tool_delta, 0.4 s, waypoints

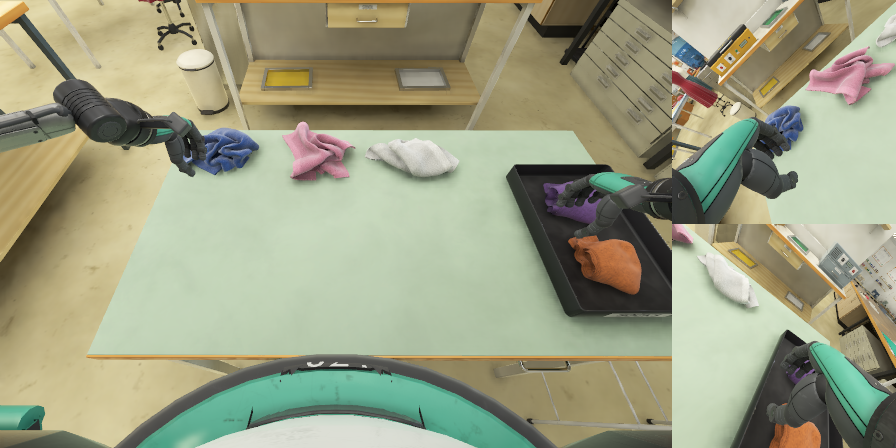R 460 448 306, 0 100 1, 4 -1 100, 56, tips 15 12 124, 21 83 126, 4 82 125, -13 83 121, -28 81 109. L -300 428 432, 0 100 0, -12 0 -99, 32, tips 15 -23 124, 21 -70 125, 4 -70 125, -12 -71 122, -27 -72 109. Base. Head 0 54. Camera 1371, 0 84 54, 100 0 0

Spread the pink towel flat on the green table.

R579532499500500487475t500513500i500487500m500488500r500488500l500490500 L499500501499500500499t500500500i500500500m500498500r500500500l499501501 B500500500
